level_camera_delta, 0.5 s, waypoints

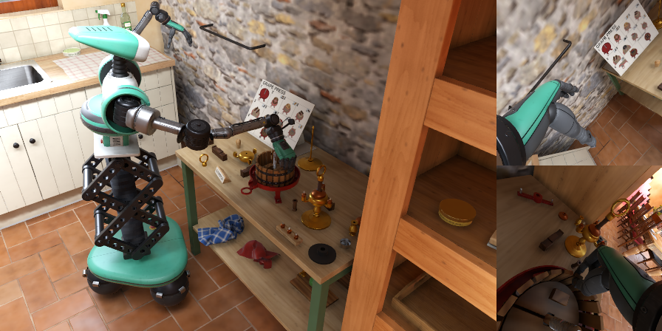R 164 1008 1510, 0 100 0, 59 0 -81, 0, tips 15 36 124, 16 55 126, 6 45 63, -10 42 56, -22 42 51. L -372 697 2250, 0 100 0, -95 0 -31, 96, tips 15 12 123, 21 -106 124, 4 -106 125, -13 -107 122, -28 -104 102. Base. Camera 1889, 0 55 84, 100 1 0

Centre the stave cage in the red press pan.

R500500500500500500514t500489500i499512499m500501504r501497503l500500503 L500500500 B500500500
